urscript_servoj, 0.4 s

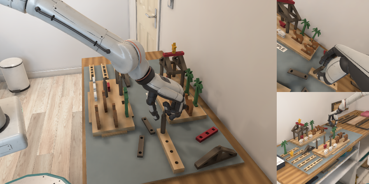R joints 32 24 99 19 27 -43, 659 -300 123, 0 1 -100, 96 -27 0, 33, tips 21 39 176, 34 93 178, 9 93 178, -14 57 94, -30 55 85. Torso joints 501. Base. Camera 280 -807 630, 40 74 -54, 88 -48 -1
servoj([0.5511, 0.4213, 1.7316, 0.3233, 0.4636, -0.7457])
rq_move(194)
set_thumb([0.021, 0.039, 0.176])
set_index([0.034, 0.093, 0.178])
set_middle([0.009, 0.093, 0.178])
set_ring([-0.014, 0.057, 0.094])
set_little([-0.030, 0.055, 0.085])
set_torso([0.501])
set_base([0.000, 0.000, 0.0000])

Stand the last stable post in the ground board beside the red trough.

servoj([0.5512, 0.4390, 1.7489, 0.3770, 0.4230, -0.7807])
rq_move(220)
set_thumb([0.021, 0.045, 0.176])
set_index([0.034, 0.084, 0.178])
set_middle([0.009, 0.085, 0.177])
set_little([-0.030, 0.056, 0.084])
